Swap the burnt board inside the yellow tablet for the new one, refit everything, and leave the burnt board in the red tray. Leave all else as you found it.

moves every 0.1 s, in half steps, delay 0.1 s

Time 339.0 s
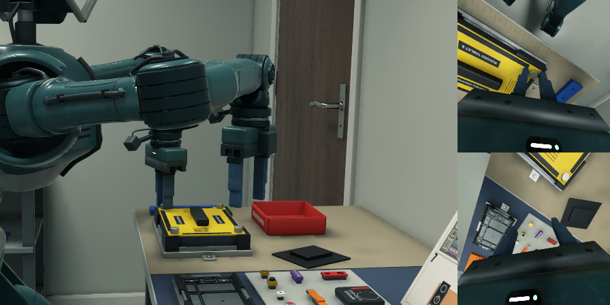C508 R510563532500600500551499586070e484514462 L467583602500600500451500587023e455510675

L500456502500494500500
L504434506500482500500
L511422519500468500540
L523430546500458500540
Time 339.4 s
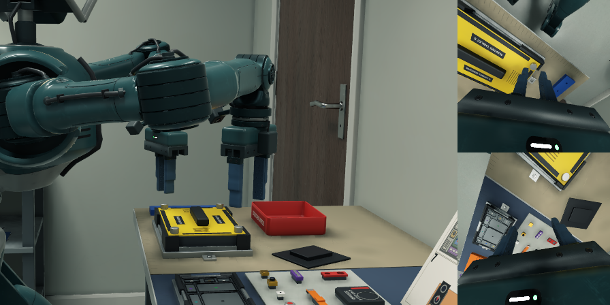C508 R510563532500600500551499586070e484514462 L468573603500600500443500582023e453506676

L535450571500456500540
L544474587500454500537
L547492592500456500500e445512540
L544500585502462500500e456510531
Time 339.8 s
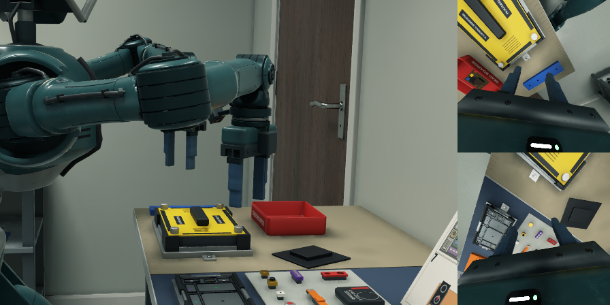C508 R510563532500600501551499586070e484514462 L476564618500600500420500560055e441504684

L537500573502468500500e466508522
L526500554500474500500
L519500538500482500500
hold
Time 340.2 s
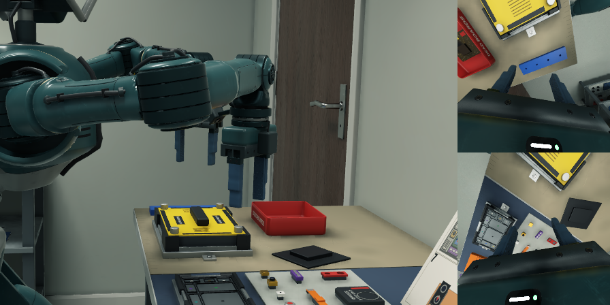C508 R510563532500600500551499586070e484514462 L483564632500600500409500541069e434506689

L504500504
L500500500
hold
hold
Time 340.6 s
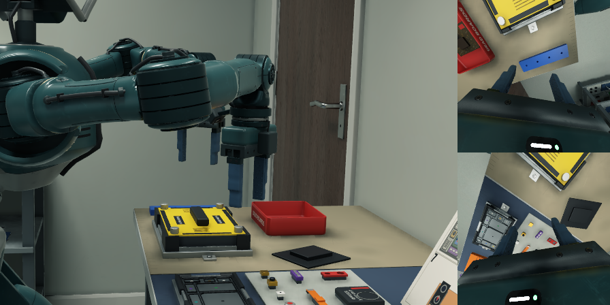C508 R510563532500600500551499586070e484514462 L484564633500600500408500539069e433506689

hold
hold
hold
hold
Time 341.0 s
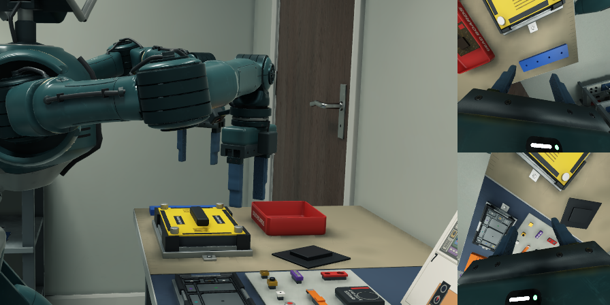C508 R510563532500600500551499586070e484514462 L484564633500600500408500539069e433506689

done
